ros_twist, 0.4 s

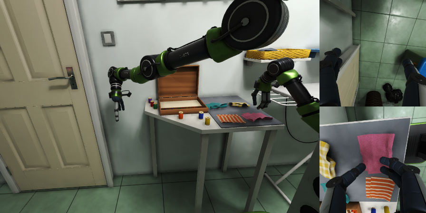R 436 -113 860, 5 0 -100, -100 0 -5, 30, tips 0 -24 146, 12 23 146, -12 23 147. L 529 682 818, 0 0 -100, -100 0 0, 126, tips 0 75 145, 12 -74 147, -12 -74 147. Base. Camera -313 480 1200, 92 -5 -39, -7 -100 -4

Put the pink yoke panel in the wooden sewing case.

right_twist: {linear: {x: -0.022, y: 0.001, z: -0.012}, angular: {x: -0.01, y: 0.06, z: 0.00}}
right_gripper: {position: 0.029}
right_thumb: {thumb_x: 0.000, thumb_y: 0.000, thumb_z: 0.000}
right_index: {index_x: 0.000, index_y: 0.000, index_z: 0.000}
right_middle: {middle_x: 0.000, middle_y: 0.000, middle_z: 0.000}
left_twist: {linear: {x: 0.000, y: 0.000, z: 0.000}, angular: {x: 0.00, y: 0.00, z: 0.00}}
left_gripper: {position: 0.126}
left_thumb: {thumb_x: 0.000, thumb_y: 0.000, thumb_z: 0.000}
left_index: {index_x: 0.000, index_y: 0.000, index_z: 0.000}
left_middle: {middle_x: 0.000, middle_y: 0.000, middle_z: 0.000}
cmd_vel: {linear: {x: 0.000, y: 0.000}, angular: {z: 0.000}}
